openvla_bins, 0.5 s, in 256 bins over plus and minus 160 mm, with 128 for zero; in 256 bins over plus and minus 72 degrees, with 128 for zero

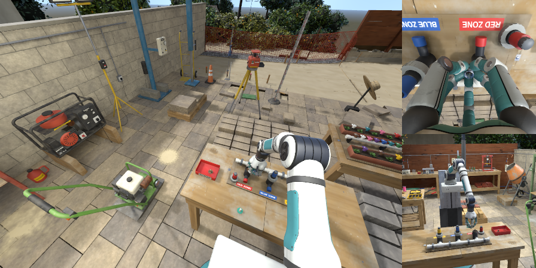R 357 252 999, 0 72 69, -22 -67 70, 13, tips 0 -15 145, 14 -4 145, 8 12 145, -9 11 145, -14 -5 145. Base. Camera 981, 0 -72 -69

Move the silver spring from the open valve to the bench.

147 196 130 128 128 128 0 128 128 128 128 128 128 128 128 128 128 128 128 128 128 128 128 128 128
